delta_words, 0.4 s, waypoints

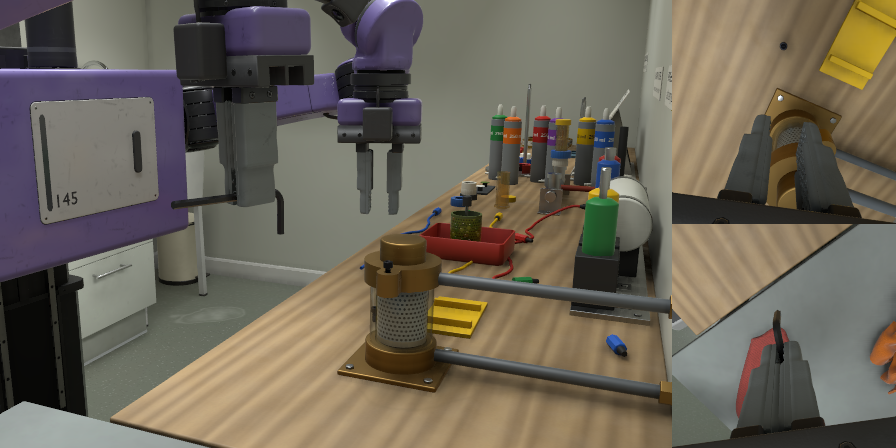R -63 83 487, 2 100 1, 69 -1 -73, 4. L 53 153 793, 1 100 -1, 99 -1 -15, 22. Base. Camera 323, 0 22 98, 100 0 0

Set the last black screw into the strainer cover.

R near 1 close 3 L left 1 down 88 away 47 tipaway 1 open 28 B500500500
